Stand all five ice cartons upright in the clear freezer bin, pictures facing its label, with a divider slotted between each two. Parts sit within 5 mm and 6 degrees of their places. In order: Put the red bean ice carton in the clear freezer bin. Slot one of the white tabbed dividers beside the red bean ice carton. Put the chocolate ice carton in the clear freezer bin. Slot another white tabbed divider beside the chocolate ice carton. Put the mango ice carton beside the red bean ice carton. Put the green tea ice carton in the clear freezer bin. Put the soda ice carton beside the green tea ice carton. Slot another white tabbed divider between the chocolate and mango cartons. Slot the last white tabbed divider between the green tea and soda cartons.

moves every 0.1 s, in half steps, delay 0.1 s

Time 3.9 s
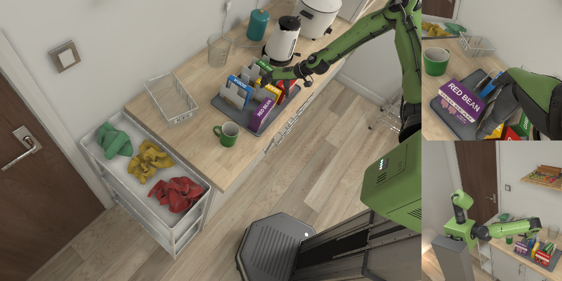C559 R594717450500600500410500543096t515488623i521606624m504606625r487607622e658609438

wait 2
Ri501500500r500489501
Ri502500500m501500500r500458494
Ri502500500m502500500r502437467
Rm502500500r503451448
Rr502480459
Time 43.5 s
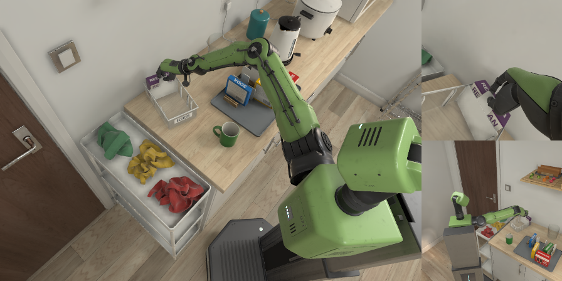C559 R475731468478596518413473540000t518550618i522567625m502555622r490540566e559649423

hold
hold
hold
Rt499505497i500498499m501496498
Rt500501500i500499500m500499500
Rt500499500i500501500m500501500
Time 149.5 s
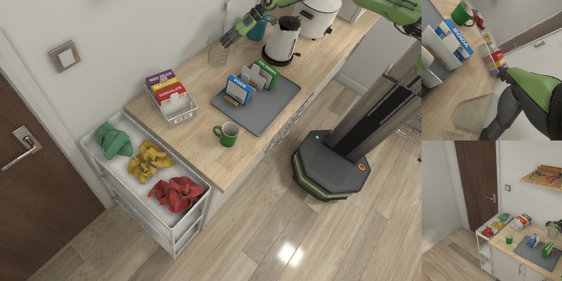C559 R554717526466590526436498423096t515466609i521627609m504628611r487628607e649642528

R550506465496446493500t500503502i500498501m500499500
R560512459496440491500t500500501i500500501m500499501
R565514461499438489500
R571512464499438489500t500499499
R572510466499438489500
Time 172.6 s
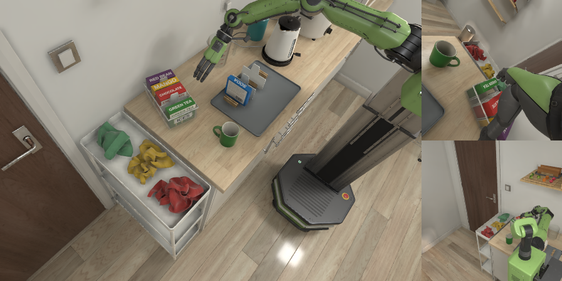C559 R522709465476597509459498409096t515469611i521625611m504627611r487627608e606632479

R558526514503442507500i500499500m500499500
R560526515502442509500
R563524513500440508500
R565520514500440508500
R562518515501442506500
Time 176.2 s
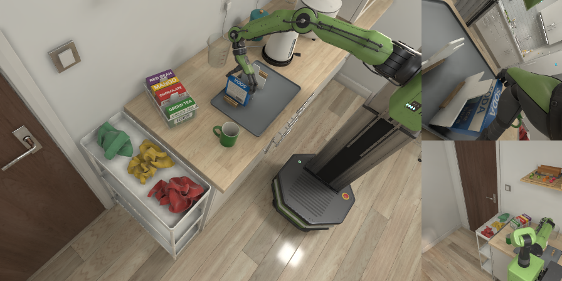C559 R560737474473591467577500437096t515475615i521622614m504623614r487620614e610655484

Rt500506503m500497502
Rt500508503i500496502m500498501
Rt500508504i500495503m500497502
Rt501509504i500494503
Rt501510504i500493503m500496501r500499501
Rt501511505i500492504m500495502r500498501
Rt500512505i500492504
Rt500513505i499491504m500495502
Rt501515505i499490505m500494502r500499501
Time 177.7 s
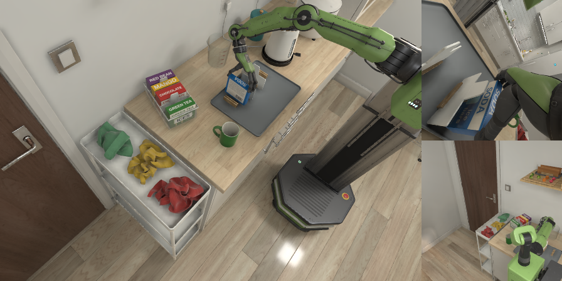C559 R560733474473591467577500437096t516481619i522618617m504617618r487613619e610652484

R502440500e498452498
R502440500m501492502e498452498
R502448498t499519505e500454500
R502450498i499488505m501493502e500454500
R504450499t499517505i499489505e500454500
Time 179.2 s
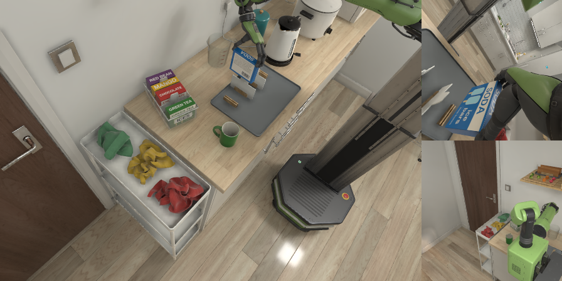C559 R560694474474591467578499437096t515480618i522617617m504617619r488612619e609615484

R502484500
hold
R500498500
hold
R500498498500500500500
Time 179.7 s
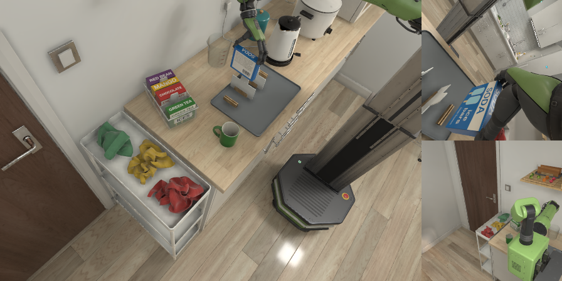C559 R560692474473591467577500437096t515480618i522618617m504617619r488612619e610610484

hold
B505500500
B516500500
B532500500
B546500500
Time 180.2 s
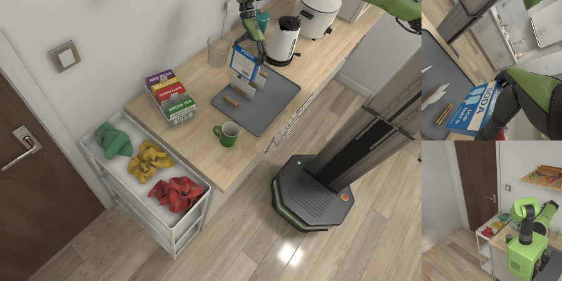C559 R559691472473590467577500437096t515480619i522618617m504617619r488612619e608610482

B555500501
R494500491 B558500501
B556500501
Rt499514504i498491504m501494502 B549500500
B537500500
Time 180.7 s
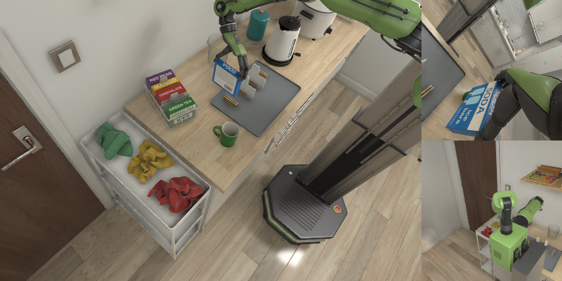C559 R538692448473591467577500437096t515480618i522618617m504617619r488612619e590610462

B522500500
Rt499512504
Ri499492503
Rt499511504
Ri499493503m501495501
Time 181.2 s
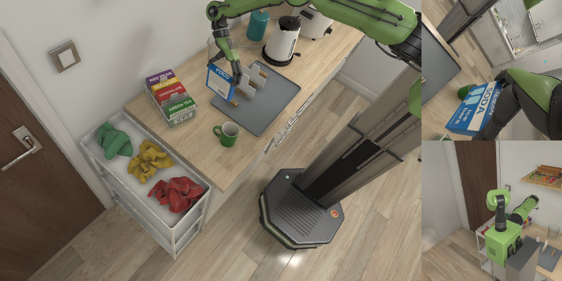C559 R534692443473591467577500437096t515480618i521618617m504617619r488612619e583610454

hold
Rt499513504
hold
hold
hold
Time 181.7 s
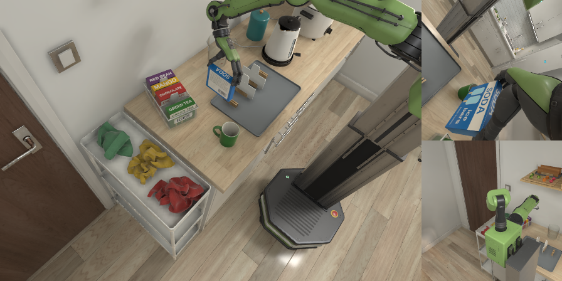C559 R533692443473591467577500437096t515480618i521618617m504617619r488612619e583610454

R493498494500510500500
R478500487500522500500
R459500479500538500500
R446498474500552500500
R438496475500558500500
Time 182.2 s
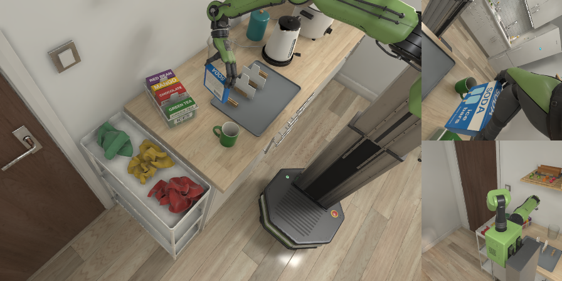C559 R527692440467591473563500423096t515480618i521618617m504617619r488612619e584610455

R436496476500558500500
R433494480500558500500
R432492484500560502500
R433490488500560502500
R434488492500558502500
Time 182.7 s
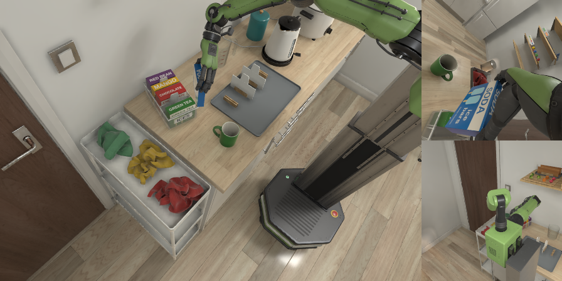C559 R510691436458591493515500401096t515480618i521618617m504617619r488612619e584610456

R437488497500558500500
R440488502500558500500
R446490505500558502500t500511504i498492503m501494502
R453492508500558502500
R463498513500558500500
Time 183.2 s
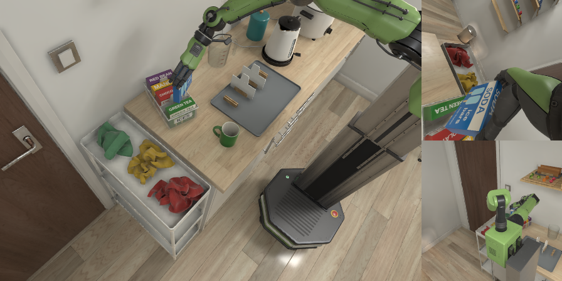C559 R495688437461591515463499407096t515480618i521618617m504617619r488612619e583607454

R470504514500558500500
R480516516500558502500t500513504
R488526516500554502500
R497528514500542500500
R500522510500526500500
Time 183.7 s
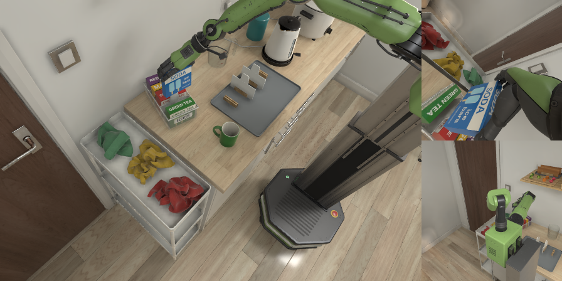C559 R489692442473591532422499437096t516480618i521618617m504617619r488612619e578603447

R501512504500512500500
hold
Rt498512504i499492503
hold
hold
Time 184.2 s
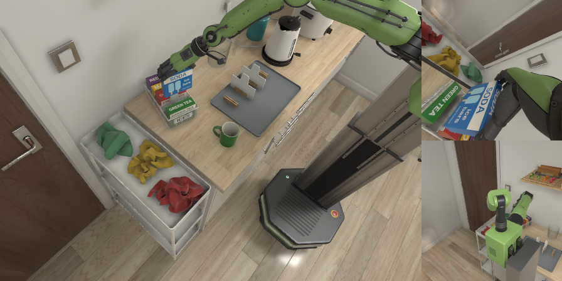C559 R490694443476591534417499444096t516480618i521618617m504617619r488612619e576604443

R498498498502500502500
R498496498503498503500t499514504
R498496498503498503500
hold
Ri499491504m501494501
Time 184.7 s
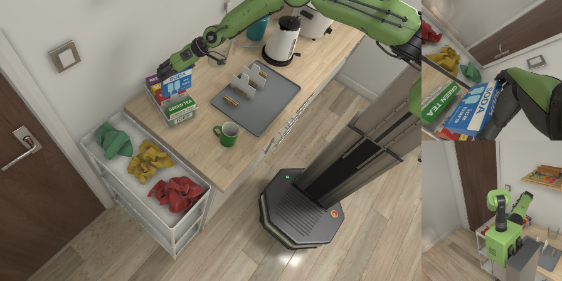C559 R489694443474590535418499443096t515481618i521618616m504617619r488612619e576603443

hold
hold
R500504500
R500516500e500518498
R500532498e500534498
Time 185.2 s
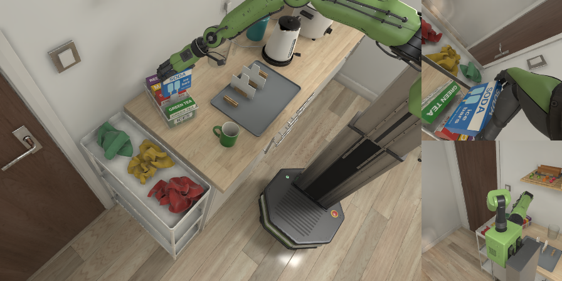C559 R489695443474590535418499443096t515481618i521618617m504617619r488612619e576604443

R500546498e498542498
R500550500e499546496
R500544500e500546500
R498530500e500534502
hold
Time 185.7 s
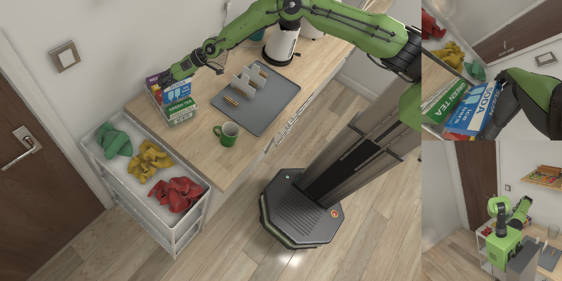C559 R489706443474590536418499443096t515481618i521618617m504617619r488612619e576614443

hold
hold
hold
hold
R500498502
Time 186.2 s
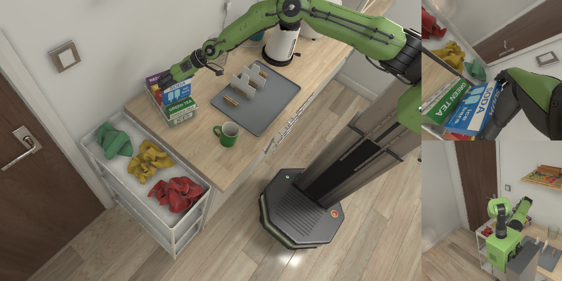C559 R489707443474590535418499443096t515481618i521618617m504617619r488612619e576616443

R499498506502502502500
hold
hold
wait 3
R500502500
R500512500t500513504i499492503m500494501e500514498
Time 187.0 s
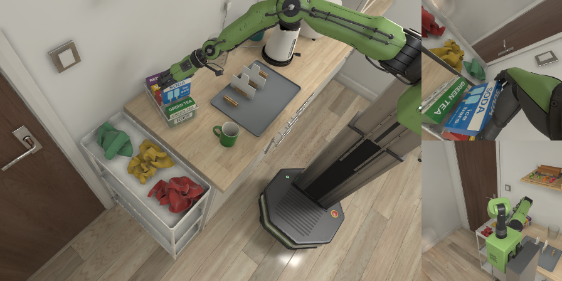C559 R489707444473589536417498444096t515481618i521618617m504617619r488612619e576617443

R500528498e500530500
R500542498e498540498
R500554500t500514505i499491504e497546493
R498556500t500515505m500493502e496546491
R498552500t500516505e497546495
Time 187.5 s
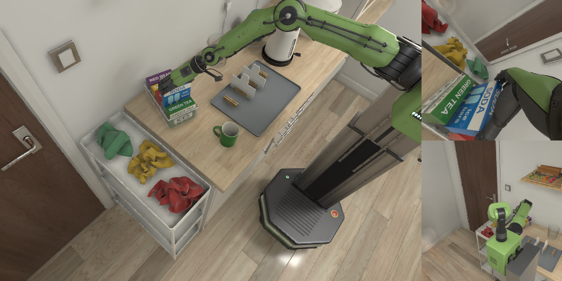C559 R489715444474589537417499444096t516480618i521618617m504617619r488612619e576624442

R500552500e500546500
R493556503e500546500
R494550501e498546498
R498546500t499514505r502498501e498546498
R500540500e502544502
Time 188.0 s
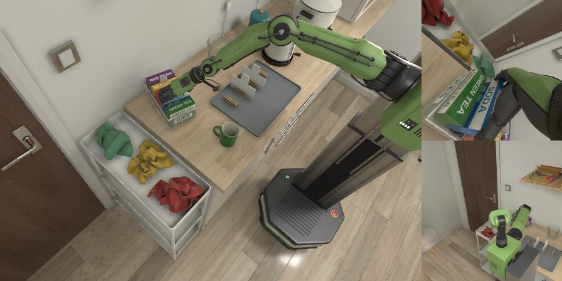C559 R489729444474589537417499444096t516481618i522618617m504617619r487612618e576637442

R500530500e503540507
R498516502t499514504i498492503m500494501e503522505
R498502500
hold
hold
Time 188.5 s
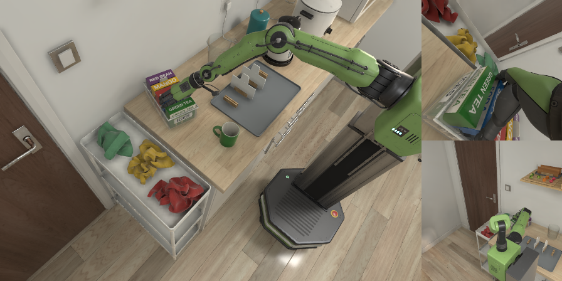C559 R488735444473589536417498444096t516481618i522618616m504617619r487612619e576645443

hold
Rt499517505i498490504m499492502r502498501
Rt499527506i498484506m499489502
Rt499528506r502497501
Rt499529506i498483506m500488503r502496501
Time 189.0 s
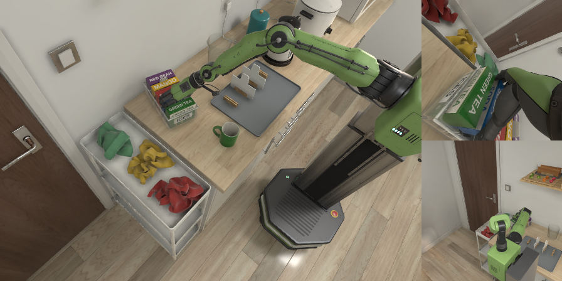C559 R489735444473589536417498444096t515481619i522618617m504617619r487612619e576645443

Rt499528506
hold
hold
Rt500527506r498515494
Rr497515493
Rr497515492
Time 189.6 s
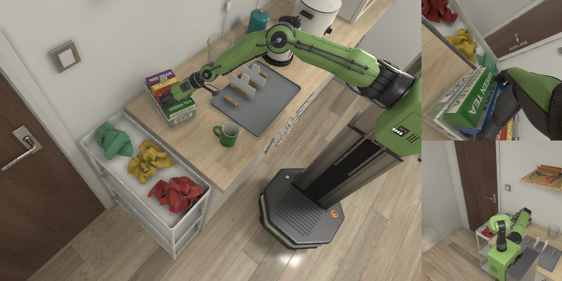C559 R489735444473589536417498444096t514483619i522618617m504617619r487613619e576645443

Rr498514490
Rr500508495
hold
Rt499526506r501499501
hold
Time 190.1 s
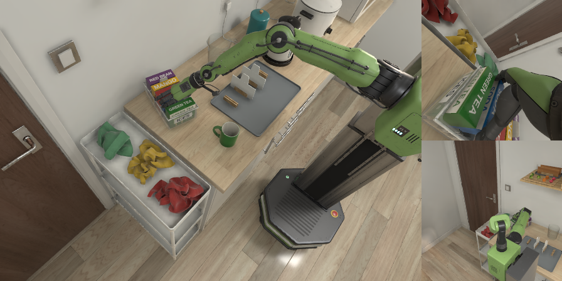C559 R489735444473589536417498444096t515483619i521618617m504617619r484633608e576645443

hold
R502506500505500503500
R504512501511500506500
R504510501
hold
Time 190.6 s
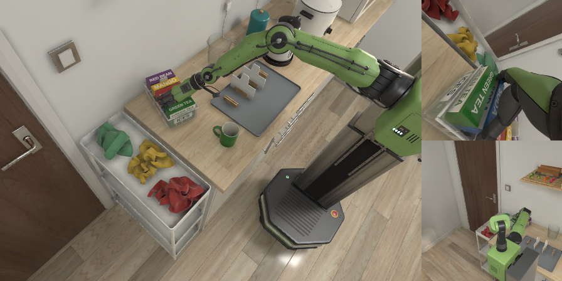C559 R489736444471587540417499444096t513482618i521619616m504618619r485632608e576645442

R502504500
hold
hold
hold
R500504500
R500508500
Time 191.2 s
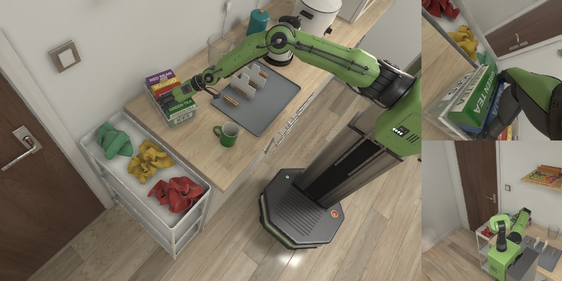C559 R489736444471587540417498444096t513482618i520620616m503619619r485632608e576645442

R500510500
R500508500502500498500
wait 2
Rt501518506i500487506m501490503
Rt500505502i500496502m500497501
Rt500499499i500501499m500501499r500501499
Rt500498498i500502498m500502498r500502498
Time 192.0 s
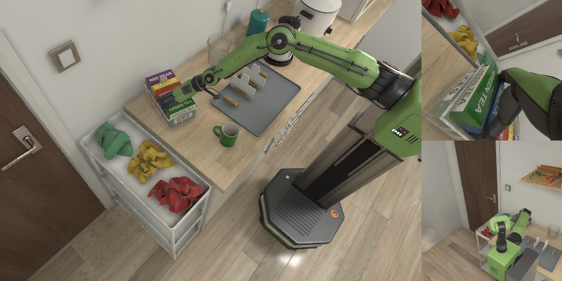C559 R489737444470587540417497444096t512481618i519621615m503620619r485632608e576646443

Rt500498499i501502498m500502497r500504496
Rt500496498i502503497m500504496r500504495
Rt501489491i503506494m501508492r501503495
Rt502488491i504505495r502499499
R500500500t504491493m501503496r502495502
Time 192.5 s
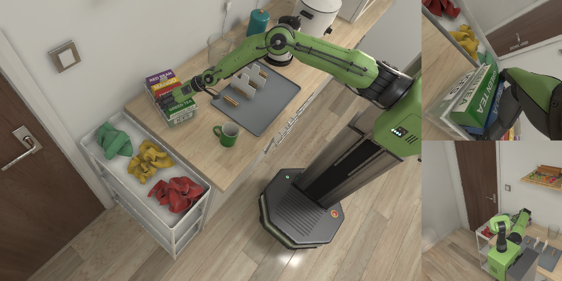C559 R489738444471587540417498444096t511475615i519627609m503626613r485636603e576646442

Ri501500500r502494503
Rt503499500i500499502m500499501
Rr501498501
Rt502499500r500499501
hold
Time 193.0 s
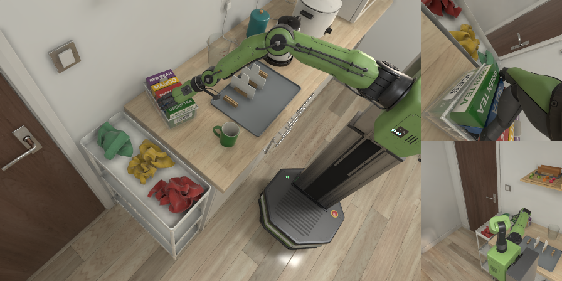C559 R489738444471587541417499444096t515465608i521629608m504629610r488630605e576646442

Ri500499500r500499500
Rt501498498i500501498m500502498r500501498
Rt500499498
Rt499499499
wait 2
R500498500
R500488500e500488500
R502472500e500472500
R502454498e501458504
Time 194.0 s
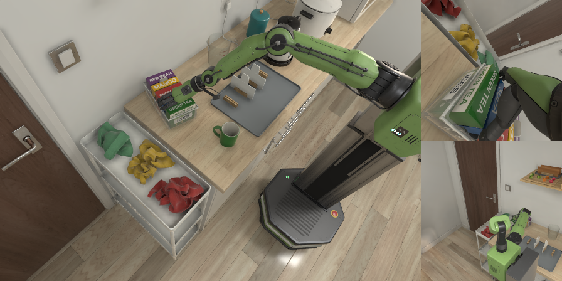C559 R489737444471587541417499444096t515463606i521630606m504630608r487631604e576646442

R502446498e503454507
R502442498e505452507
R502446498e503454505
R502458498e498454498
R504474499e496468491
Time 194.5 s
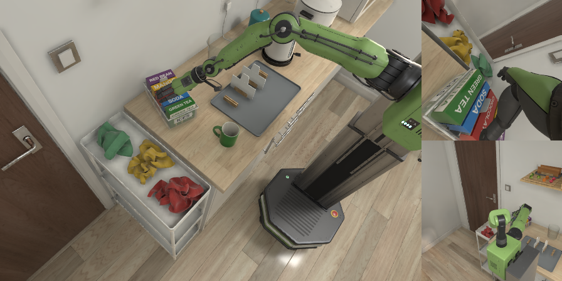C559 R489724444470587540418498443096t515463606i521630606m504630608r487631604e576633443

R502490498e497488495
hold
hold
hold
hold
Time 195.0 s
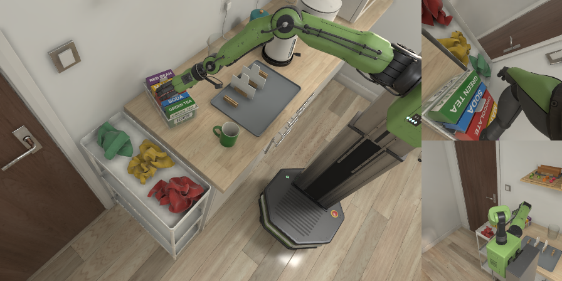C559 R489721444471587541417499444096t515463606i521630606m504630608r487631604e576629442

B497500500
B490500500
B479500500
B468500500
B457500500
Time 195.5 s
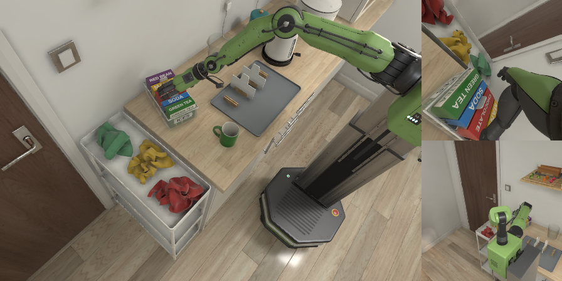C559 R491722446471586541417499444096t515463606i521630606m504630608r487631604e578629445

B448500500
B441500500
B436500499
B433500499
B431500499
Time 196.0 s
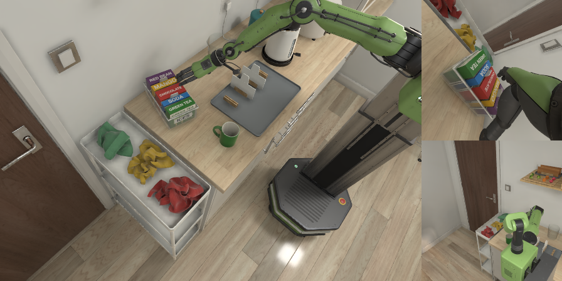C559 R510721468471586541417499444096t515463606i521630606m504630608r487631604e597629465

B431500500
B434500500
B438500500
B444500500
B452500500
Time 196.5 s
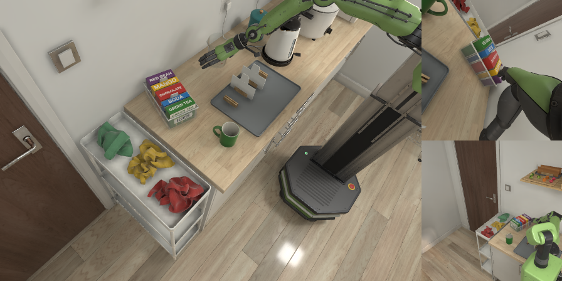C559 R534721495471587541417499444096t515463606i521630606m504630608r487631604e620629492

B462500499
B472500499
B483500500
hold
hold
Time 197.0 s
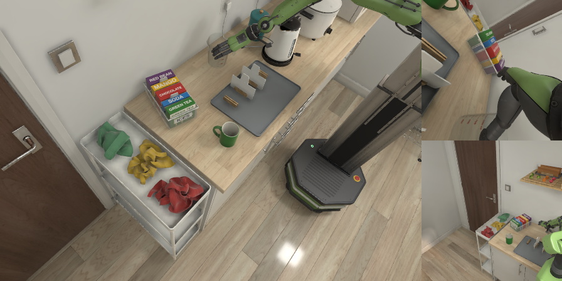C559 R546721509471587541417499444096t515463606i521630606m504630608r487631604e632629506

hold
hold
hold
hold
Rt500501501i500498502r500500501
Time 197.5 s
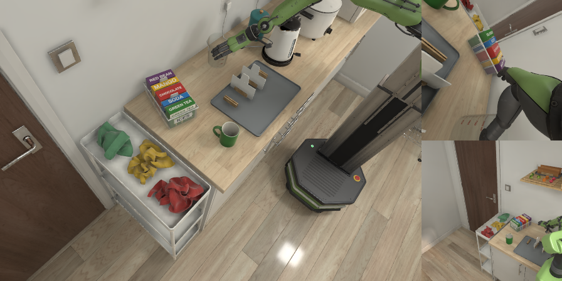C559 R546721508471587541417499444096t515463606i521630606m504630608r487631604e632629506

Rt500506506i501492508m501495504r500488506
Rt501514512i502485514m502487511r500448509
Rt500519514i502483513m502485513r501417482
Rt502517510i501483509m502483511r502430457
Rt502511505m501487507
